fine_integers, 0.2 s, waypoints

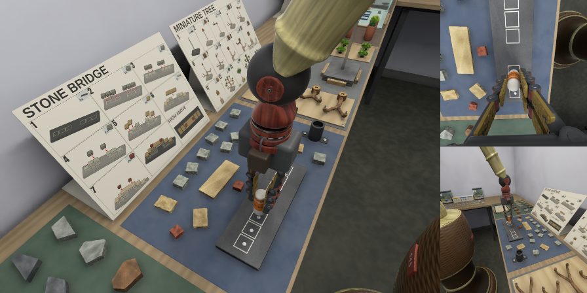R 501 56 89, 1 0 -100, -100 0 -1, 24. Base. Camera 397 365 545, 39 -60 -70, -86 -51 -4
50113,5645,8877,-22175,22189,-106,2444,0,0,0

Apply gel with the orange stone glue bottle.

49739,-1556,9877,-22155,22222,-184,2114,30,-52,6
